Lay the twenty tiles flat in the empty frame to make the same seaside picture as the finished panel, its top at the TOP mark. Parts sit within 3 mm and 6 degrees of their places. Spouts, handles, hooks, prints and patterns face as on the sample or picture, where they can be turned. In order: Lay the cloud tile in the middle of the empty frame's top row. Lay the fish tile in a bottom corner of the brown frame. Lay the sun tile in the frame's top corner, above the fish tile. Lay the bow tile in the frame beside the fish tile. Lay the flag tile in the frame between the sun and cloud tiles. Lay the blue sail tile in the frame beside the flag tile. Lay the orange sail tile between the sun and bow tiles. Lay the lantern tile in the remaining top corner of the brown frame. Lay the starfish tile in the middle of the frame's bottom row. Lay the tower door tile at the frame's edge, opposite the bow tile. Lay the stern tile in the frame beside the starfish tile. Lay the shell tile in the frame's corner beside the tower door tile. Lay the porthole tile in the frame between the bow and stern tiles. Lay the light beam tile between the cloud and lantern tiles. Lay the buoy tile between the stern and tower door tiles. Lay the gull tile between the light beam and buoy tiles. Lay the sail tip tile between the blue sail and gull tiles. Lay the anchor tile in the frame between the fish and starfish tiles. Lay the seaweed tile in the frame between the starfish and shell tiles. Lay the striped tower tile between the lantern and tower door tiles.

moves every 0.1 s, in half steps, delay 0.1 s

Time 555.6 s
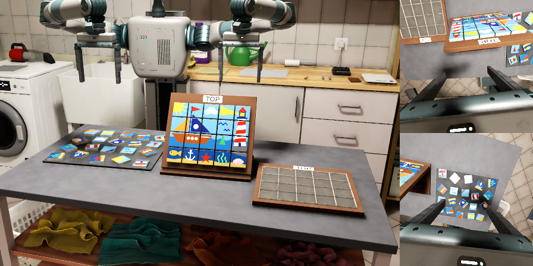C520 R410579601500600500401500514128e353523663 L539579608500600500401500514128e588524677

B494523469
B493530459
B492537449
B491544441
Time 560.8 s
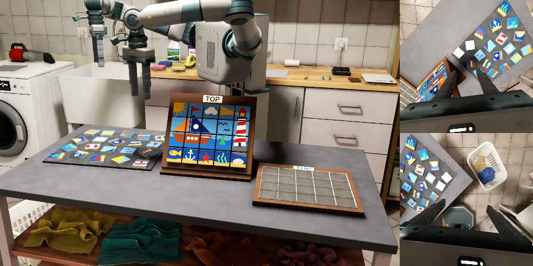C520 R387579696499600500463500593128e389522778 L447590589501600500428501569060e533511582

R521496641501518498500 L404560582500472503500
R522498640501518498500 L406562581499472502500
R520498626501518498500 L407564579499472502500e382522542
R517498608501518498500 L407566579502472501500e383524548
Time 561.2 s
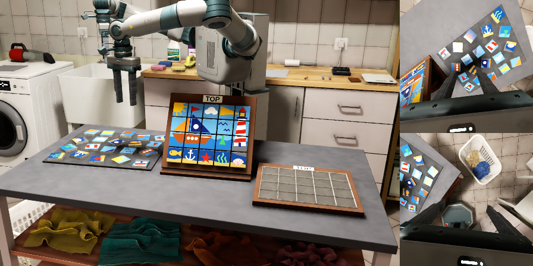C520 R390579718500600500473500596128e390524800 L431600602501600500417501556060e516514586

R513498584501516498500 L408570578502472501500
R511498560501512498500 L412574576502470501500
R508498535 L415578573499470502500
L416580571500472503500
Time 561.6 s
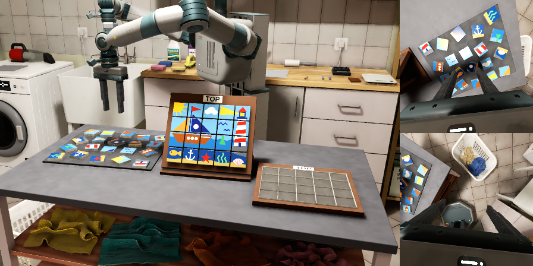C520 R392579732500600500481500598128e393526815 L416612615501600500409501542060e497518594

L420586569500472503500e403554561
L425590566500472503500
L438590553499472502500
L452584541499472502500
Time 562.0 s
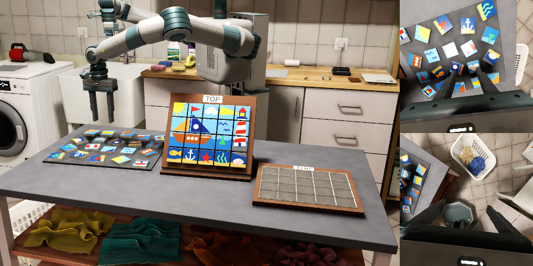C520 R392579733500600500482500598128e394526817 L403627626501600500404501527060e481527604

L470570525499476502500
L486552514500482503500
L496530505500488503500
hold
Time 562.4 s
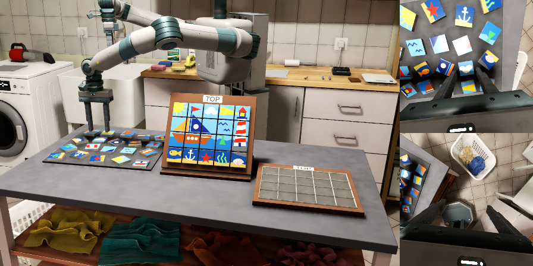C520 R392579733500600500482500598128e394526817 L397638630500600500401500514060e473535610

hold
hold
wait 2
R504498501
R506496499 L504496498
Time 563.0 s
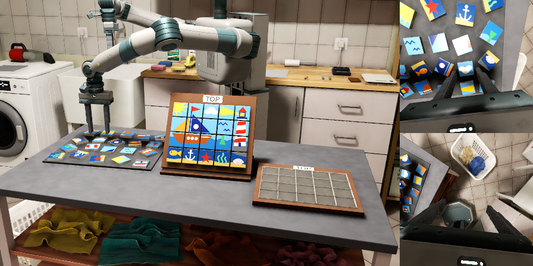C520 R392579733500600500482500598128e394526817 L397639630500600500401500512060e473536610

hold
hold
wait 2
L504512498
L504526498
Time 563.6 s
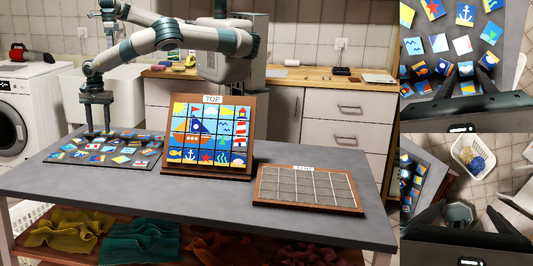C520 R392579733500600500482500598128e394526817 L397639630500600500401500512060e473536610

L505538497
L502538497
L504532498e494540498
Re500494497 L503524500e498536499
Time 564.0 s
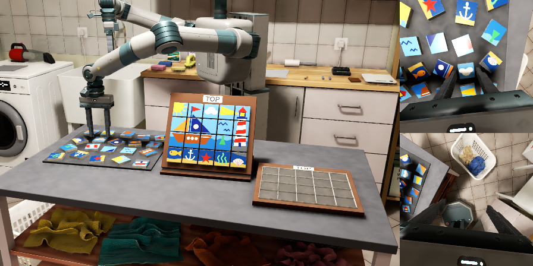C520 R392579733500600500482500598128e394526817 L397644630500600500401500512060e472540609

Le497528498
hold
hold
L503498500500500500484
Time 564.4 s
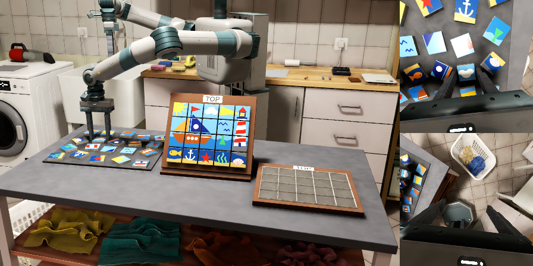C520 R392579733500600500482500598128e394525817 L397647630500600500401500512060e472543609

hold
hold
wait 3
L503482500500500500504
L505468497
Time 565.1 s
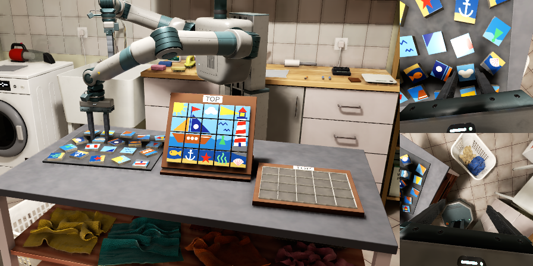C520 R392579733500600500482500598128e394525817 L397647630500600500401500512051e472544609

L515456478
L532458454
L551466426500502500500e551478451
L563472407e563478443
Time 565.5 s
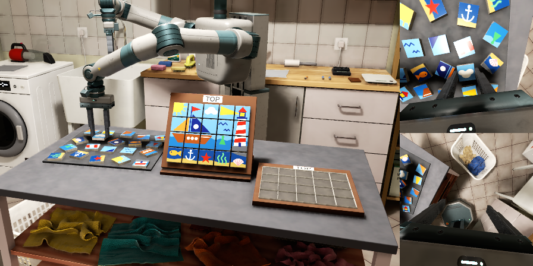C520 R392579733501600500482500598128e394525817 L399642627500600500401500512051e475540606

L573478392
L579482384
L581484378
L581486378500502500500e586500440
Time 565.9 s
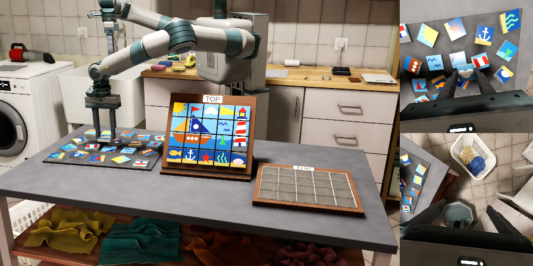C520 R392579733500600500482500598128e394525817 L410638611500600500401500513051e487537596

L582488376e582498448
L582488376
L581490378e583516453
L580490377e582530455
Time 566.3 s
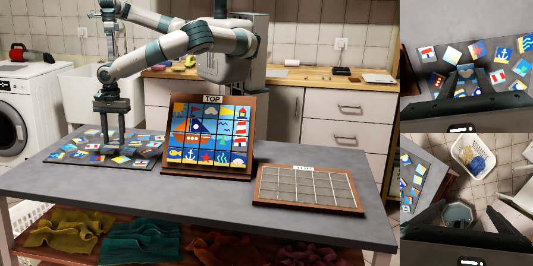C520 R392579733500600500482500598128e394525817 L423636591500600500401499514051e502536586

L581492378
L582492376500502500500
L587494380
L591494385e565516475
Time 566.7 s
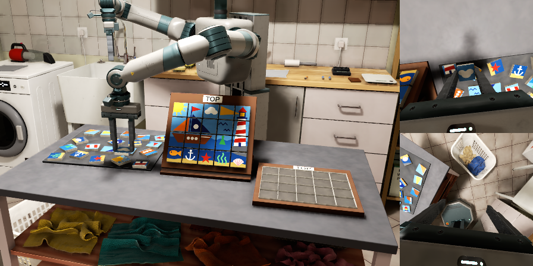C520 R392579733500600500482500598128e394525817 L435635570500600501401499514051e516540579

L598494392e570506479
L603492398
L613492411498502499500
L623494421
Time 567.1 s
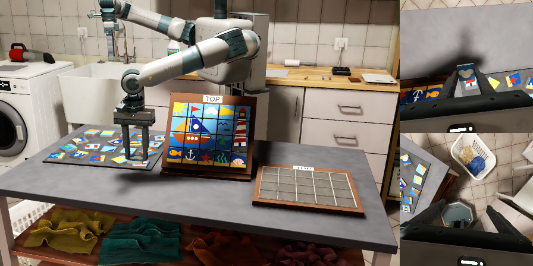C520 R392579733500600500482500598128e394525817 L451635552499600501401499515051e530541575

L634494437
L637496450
L642496462
L644496469500502500500
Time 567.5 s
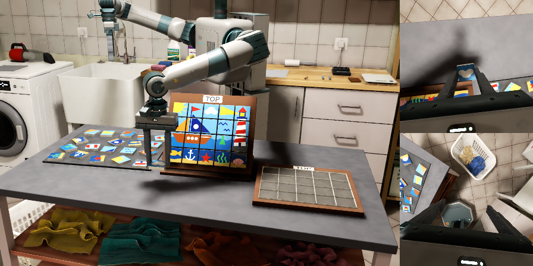C520 R392579732500600500482500598128e394525817 L471634540500600500401500516051e548543572

L645496474
L644496476
L645496477
L644496476
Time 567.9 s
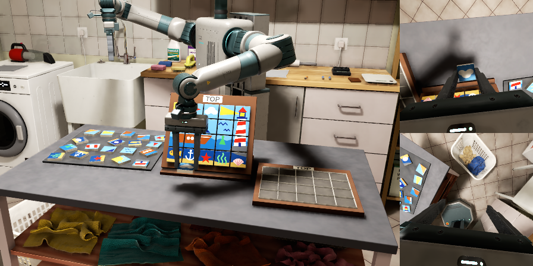C520 R392579732500600500482500598128e394525817 L495634535499600500401499517051e569546573

L645498474
L644498476501502498500
L646498480
L645498484
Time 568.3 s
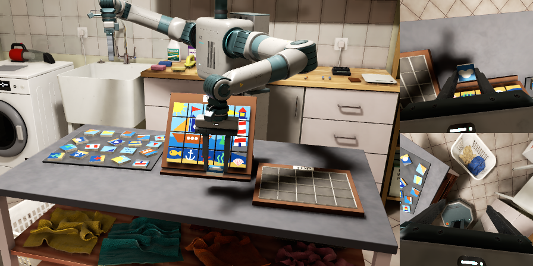C520 R392579732500600500482500598128e394525817 L518634531499600500402499517051e589551577

L646498493
L647500501498502499500
L646500516e598546560
L644502530e601552569
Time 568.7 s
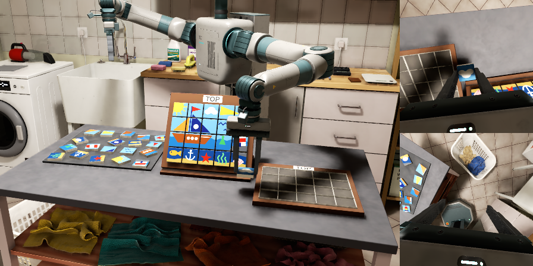C520 R392579732500600500482500598128e394525817 L542634528499600501402499518051e606557585

L639502544e599558578
L636504554
L633504564
L628506570501502498500
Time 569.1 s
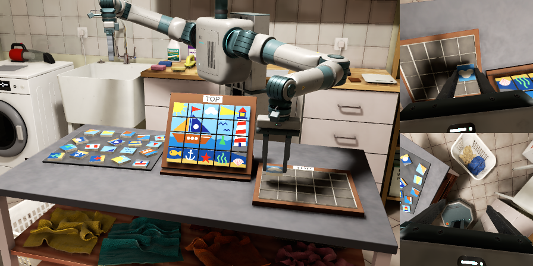C520 R393579732500600500482500598128e394525817 L565635534499600500402499519051e623566597

L615506568e576536591
L598508560e560530578
L572508547e543522559
L552510534e529516544
